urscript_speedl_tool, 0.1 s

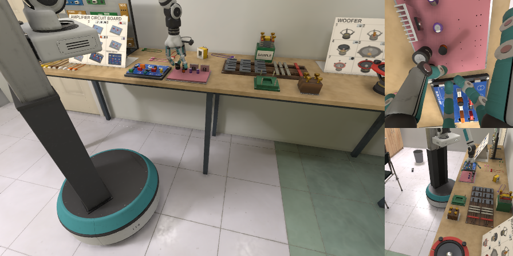R -98 389 1077, -1 100 0, -97 -1 -23, 20, tips 0 -18 146, 112 -36 129, 10 15 146, -11 15 146, -113 -37 129. Base. Camera 1239, 0 63 78, 100 1 0

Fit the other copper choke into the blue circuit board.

speedl(in_tool([0.035, -0.100, 0.028, -0.02, 0.08, -0.05]), a=5)
rq_move(221)
set_thumb([0.000, 0.000, 0.000])
set_index([0.000, 0.000, 0.000])
set_middle([0.000, 0.000, 0.000])
set_ring([0.000, 0.000, 0.000])
set_little([0.000, 0.000, 0.000])
set_base([0.000, 0.000, 0.00])
